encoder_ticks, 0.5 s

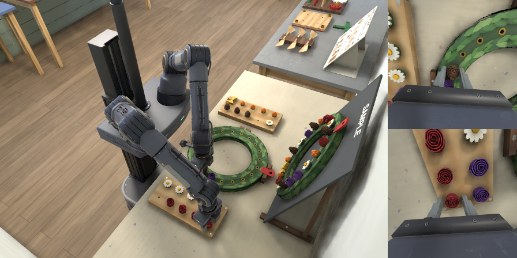R joints 17 51 3 74 -27 53 9, 562 -345 43, 0 0 -100, 15 99 0, 47. L joints -43 68 -1 80 -20 48 57, 420 -145 42, 0 1 -100, 0 100 1, 30. Torso joints 532. Base. Camera 825 -770 1105, -39 56 -73, 85 53 -5
2247,2628,2084,2889,1735,2646,2154,47,1564,2818,2037,2958,1826,2593,2698,30,532,0,0,2048

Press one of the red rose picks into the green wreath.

2248,2630,2084,2884,1736,2649,2152,21,1567,2827,2036,2956,1825,2587,2696,19,532,0,0,2048
